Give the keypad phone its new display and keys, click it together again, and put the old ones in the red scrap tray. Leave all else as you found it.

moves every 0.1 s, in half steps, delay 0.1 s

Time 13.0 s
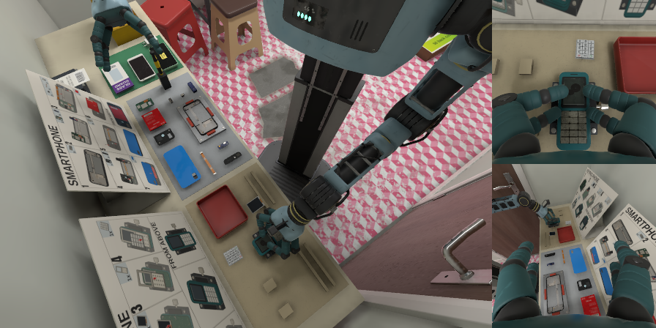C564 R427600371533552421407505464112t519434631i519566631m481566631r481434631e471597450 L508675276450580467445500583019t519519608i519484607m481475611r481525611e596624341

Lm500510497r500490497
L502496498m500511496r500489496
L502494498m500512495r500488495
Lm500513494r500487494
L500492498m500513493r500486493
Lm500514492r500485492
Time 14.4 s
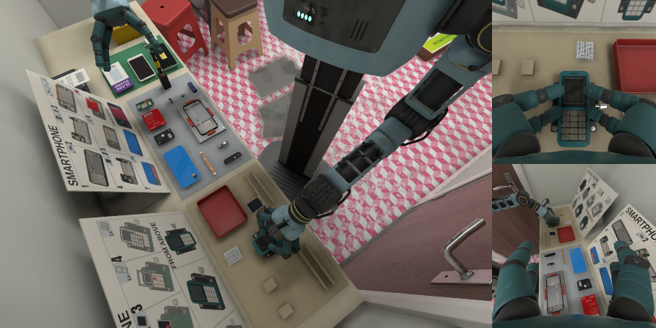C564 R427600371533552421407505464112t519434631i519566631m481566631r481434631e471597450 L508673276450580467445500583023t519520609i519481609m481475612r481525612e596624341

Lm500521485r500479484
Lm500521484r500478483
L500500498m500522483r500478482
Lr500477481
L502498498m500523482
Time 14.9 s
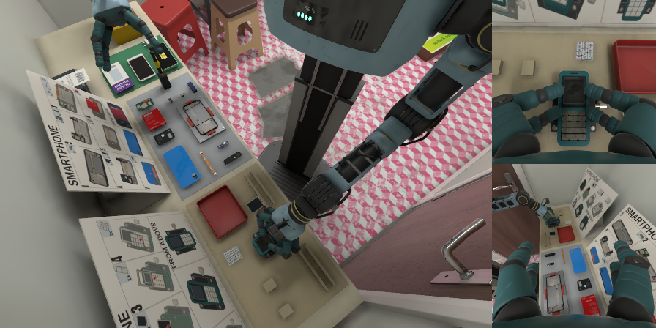C564 R427600371533552421407505464112t519434631i519566631m481566631r481434631e471597450 L508673276450580467445500583023t519520609i519481609m481475612r481525612e596624341

L504488497m500524481r500476480
L509478492m500524480
L530474476m500525479r500475479e523498484
L559476457e544496474
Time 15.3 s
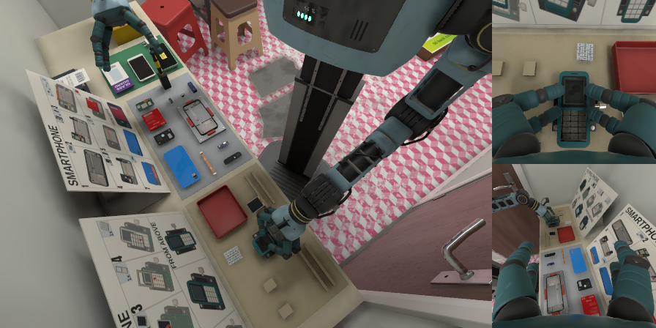C564 R427600371533552421407506464112t519434631i519566631m481566631r481434631e471597450 L509671275450580467445500583023t519520609i519481609m481475612r481525611e596624341

L585486440m500526479r500474479e561492464
L603494428500500500500
L610498421m500527478r500473478
L609500419
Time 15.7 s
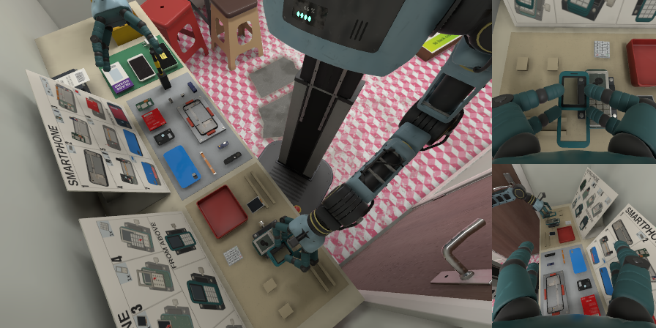C564 R427600371533552421407505464112t519434631i519566631m481566631r481434631e471597450 L520668267450580467445500583023t519520609i519481609m481475612r481525611e605623336

L598510427
L583524440m500528477r500472477
L556542461
L531556480m500529477r500471477
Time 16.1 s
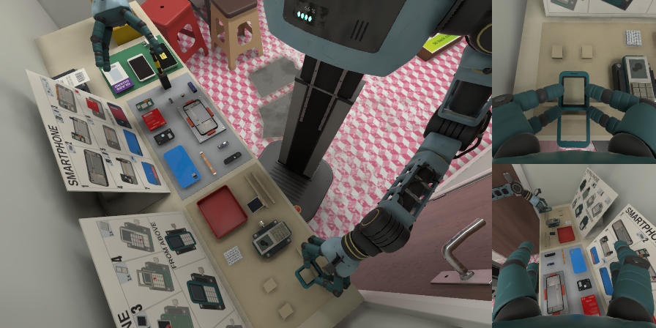C564 R427600371533552421407505464112t519434631i519566631m481566631r481434631e471597450 L537670255449580467445500584023t519520609i519481609m481475612r481525611e615620331

L513550494
L504538499
hold
L500510500
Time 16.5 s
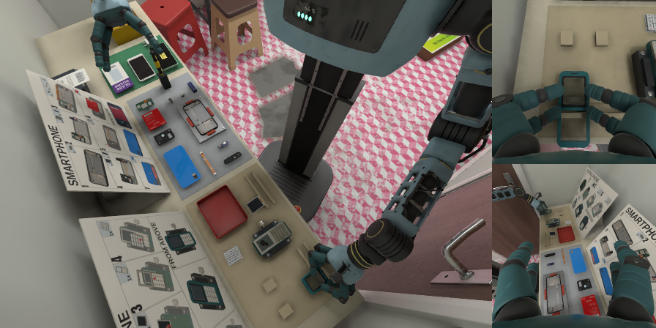C564 R427600371533552421407505464112t519434631i519566631m481566631r481434631e471597450 L541678252450580467445500583023t519520609i519481609m481475612r481525611e615619329

hold
hold
L502502502
hold
hold
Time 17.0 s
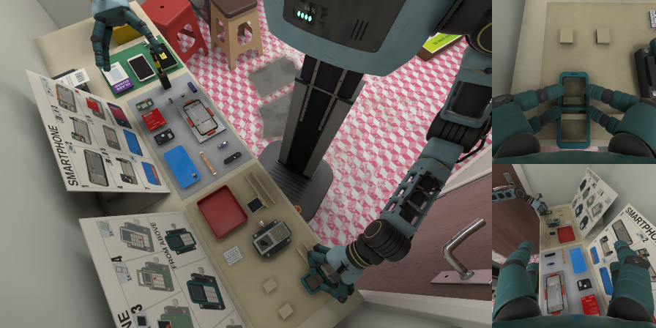C564 R427600371533552421407505464112t519434631i519566631m481566631r481434631e471597450 L541679252450580467445500583023t519520609i519481609m481475612r481525611e615620329

Lt500504500i500494500m500525479r500475479
Lt500516509i500482510m500521495r500480495
Lt500516512i500481514m500519502r500482503
Lm500517505r500483505
Lt500507506m500514505r500486505
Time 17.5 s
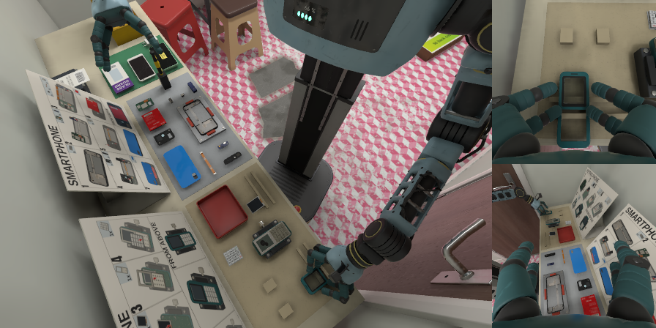C564 R427600371533552421407505464112t519434631i519566631m481566631r481434631e471597450 L541679252450580467445500583048t519532617i519468617m481475615r481525615e615619329

Lm500511503r500489504
Lm500508502r500493503
L495516495m500505501r500496502
L497516494m500503501r500500502
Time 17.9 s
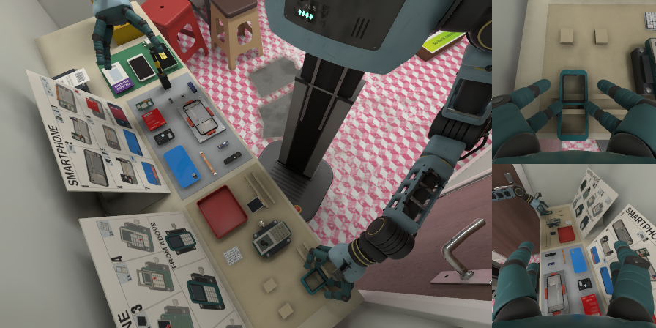C564 R427600372533552421407505464112t519434631i519566631m481566631r481434631e471597450 L542677253450580467445500583062t519539623i519461623m481476623r481523623e615619330

L497514494m500500501r500503502
L499512496m500496501r500507502
L500508498m500493502r500510502
L502506500m500490502r500513502
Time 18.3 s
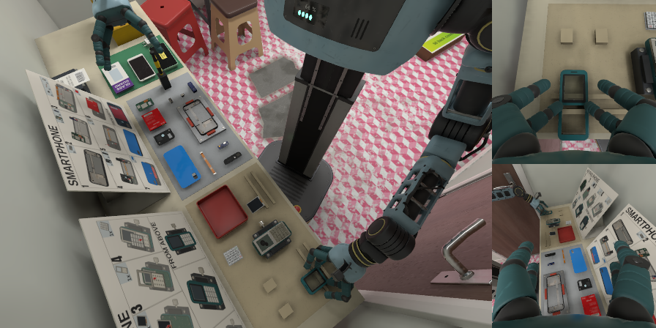C564 R427600372533552421407505464112t519434631i519566631m481566631r481434631e471597450 L542677253450580467445500583062t519539623i519461623m481476623r481524623e616619330

L502504502m500487502r500515502
L504500501m500484502r500511500
L504492501m500486500r500506498
L504484501m500492499
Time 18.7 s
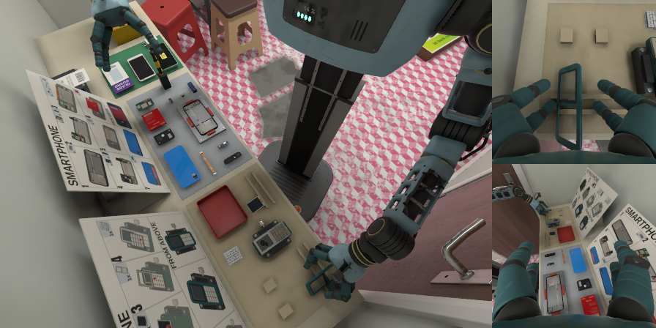C564 R427600371533552421407506464112t519434631i519566631m481566631r481434631e471597450 L542677253450580467445500583062t519539623i519461623m481463624r481538624e616619330

L502484502m500498499
Lm500501499
Lm500502499
hold
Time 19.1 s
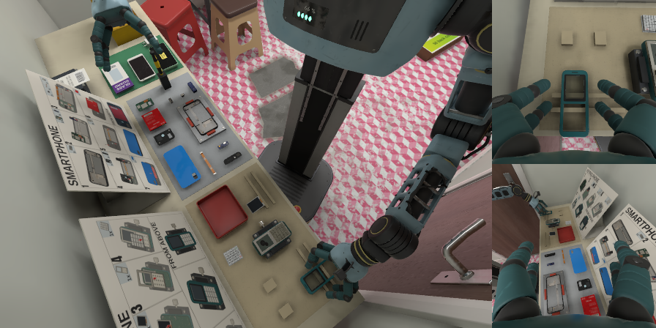C564 R427600371533552421407505464112t519434631i519566631m481566631r481434631e471597450 L542675253450580467445500583062t519539623i519461623m481460623r481540623e617619331

hold
L500486500t500491492i500511490m500511490r500488490
L497474505t500487488i500513488m500513488r500486488
L481462520t500489489i500511489m500512489r500488489
L460462538t500491493i500508493m500509493r500492493
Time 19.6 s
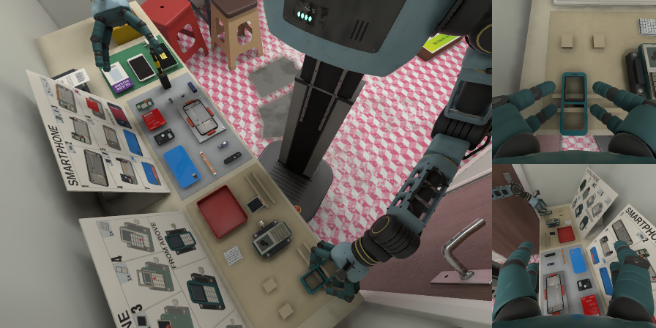C564 R427600371533552421407505464112t519434631i519566631m481566631r481434631e471597450 L542673254450580467445500583042t519529614i519471614m481471614r481529614e617619331

L439472556t500496498i500507497m500507497r500494497
L425484569t500498498i500501498m500501498r500499498
L418494574498500502500t500497498i500502498m500502498r500498498
L416498576t500499499i500500499m500500499r500499499e455514541
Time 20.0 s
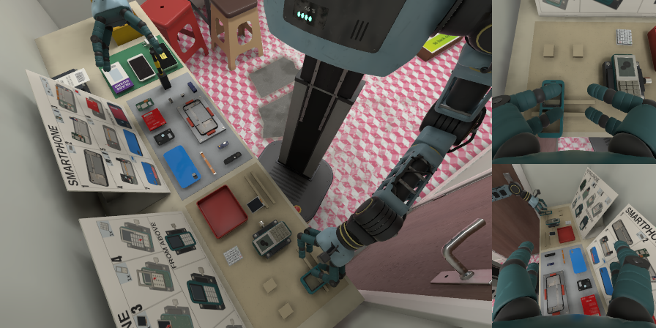C564 R427600371533552421407505464112t519434631i519566631m481566631r481434631e471597450 L532668263450580467445500583030t519523609i519477610m481477610r481523610e613620335

L418498574r500499500e454510539
L424498571
L439498556
L459500540
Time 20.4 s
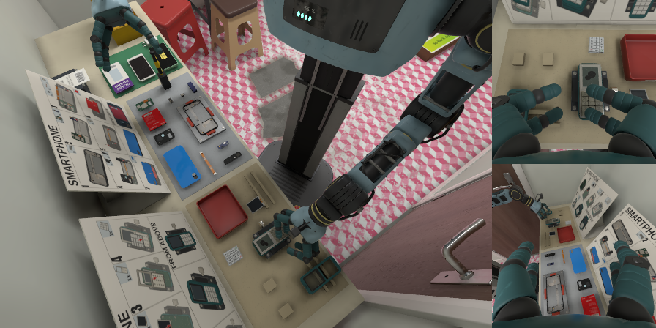C564 R427600371533552421407505464112t519434631i519566631m481566631r481434631e471597450 L518668275449579466445500583029t519522609i519477609m481477609r481522609e605622342

L478500522
L490500512
hold
hold
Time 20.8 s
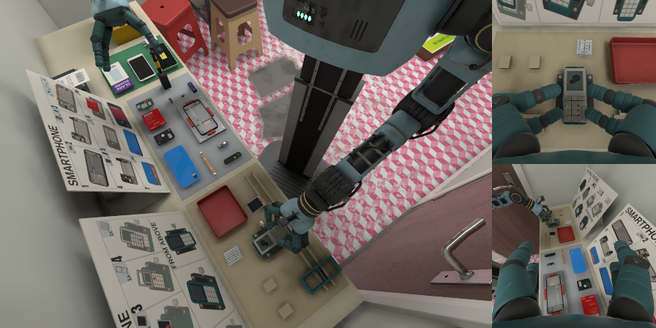C564 R427600371533552421407505464112t519434631i519566631m481566631r481434631e471597450 L513668279449579466445500583029t519522609i519477609m481477609r481522609e601623345

hold
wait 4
L502508500
L502516500
L502526500
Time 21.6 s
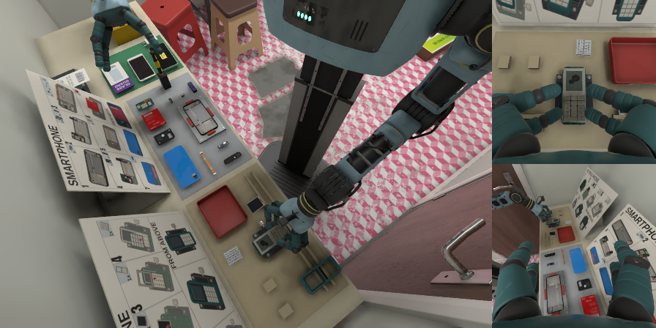C564 R427600371533552421407505464112t519434631i519566631m481566631r481434631e471597450 L513668279449579466445500583029t519522609i519477609m481477609r481522609e601623345

L502530498
L502528498
L502520500
hold
